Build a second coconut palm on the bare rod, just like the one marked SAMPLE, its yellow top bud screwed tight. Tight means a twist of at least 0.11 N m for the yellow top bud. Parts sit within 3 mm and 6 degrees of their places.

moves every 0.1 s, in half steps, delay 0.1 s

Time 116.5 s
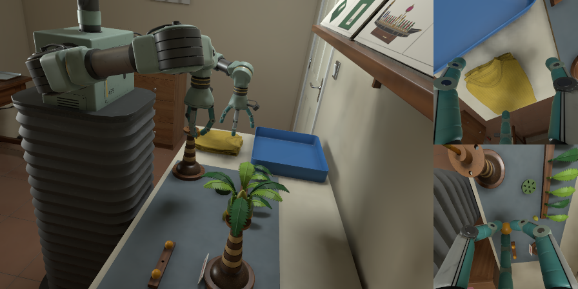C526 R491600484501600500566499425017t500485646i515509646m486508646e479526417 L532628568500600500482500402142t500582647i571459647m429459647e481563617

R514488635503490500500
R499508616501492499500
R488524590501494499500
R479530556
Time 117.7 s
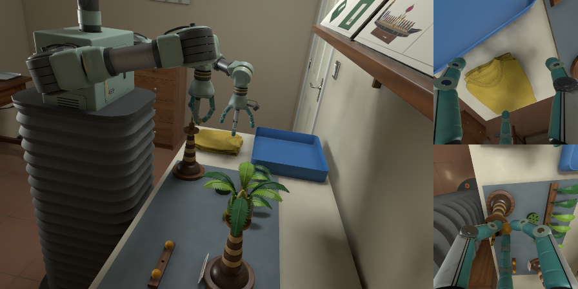C526 R491603516500600500571500430017t500485646i515509646m486508646e485529448 L532628568500600500482500402142t500582647i571459647m429459647e481563617

R497498494
hold
hold
hold
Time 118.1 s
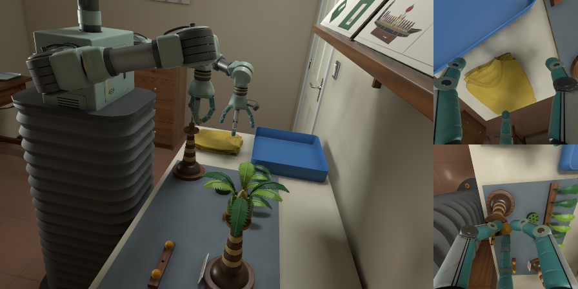C526 R491603516500600500571500430017t500485646i515509646m486508646e485529447 L532628568500600500482500402142t500582647i571459647m429459647e481563617

hold
R492506494501500499500
R487514493503500497500
R487518493
R492516494503500497500
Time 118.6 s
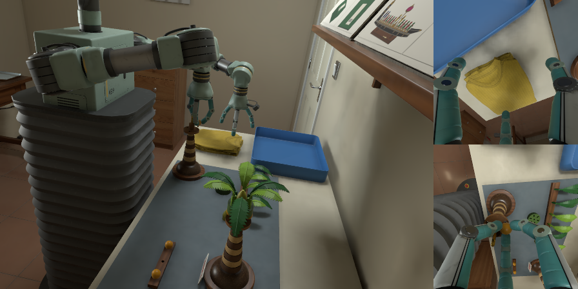C526 R490605515501600501571500430017t500485646i515509646m486508646e485530446 L532628568500600500482500402142t500582647i571459647m429459647e481563617

R494512497
R496508499
R497504500
hold
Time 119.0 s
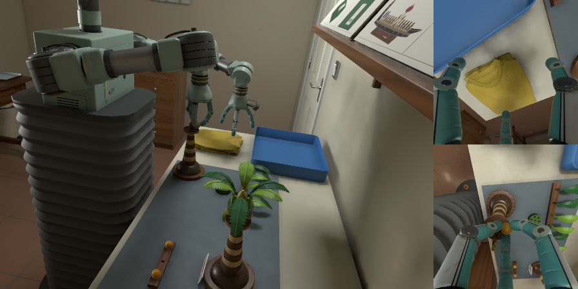C526 R490607515502600502571500430017t500485646i515509646m486508646e486532446 L532628568500600500482500402142t500582647i571459647m429459647e481563617

hold
R497494497
R497484497i493496496m506497498
R496478499
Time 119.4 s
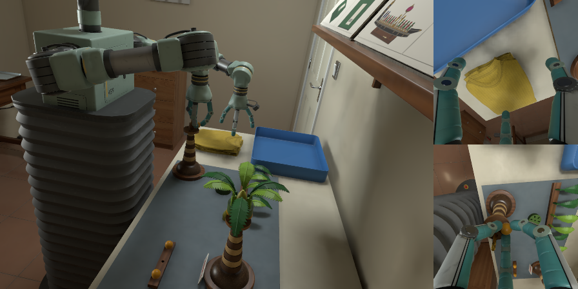C526 R490607515502600502571500430017t500485646i515509646m486508646e486532446 L532628568500600500482500402142t500582647i571459647m429459647e481563617

R497476500
hold
hold
hold
